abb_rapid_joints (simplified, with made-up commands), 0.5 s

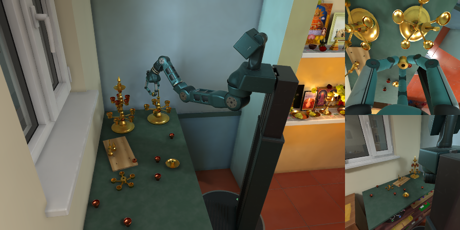R joints 31 69 65 25 -100 152, 613 -274 269, -1 0 -100, -99 -14 1, 20, tips 0 -18 152, 17 10 152, -16 9 152. Torso joints 561. Base. Camera 184 1200 1019, 17 -84 -51, -98 -21 3
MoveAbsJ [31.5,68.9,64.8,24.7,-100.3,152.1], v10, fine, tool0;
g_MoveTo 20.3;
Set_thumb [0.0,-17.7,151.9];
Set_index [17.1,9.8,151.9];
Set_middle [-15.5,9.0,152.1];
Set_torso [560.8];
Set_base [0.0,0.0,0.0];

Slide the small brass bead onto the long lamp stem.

MoveAbsJ [38.8,81.3,41.3,24.0,-89.6,147.6], v200, fine, tool0;
g_MoveTo 5.3;
Set_thumb [0.0,-6.5,146.6];
Set_index [1.2,0.9,143.9];
Set_middle [0.3,0.1,143.1];
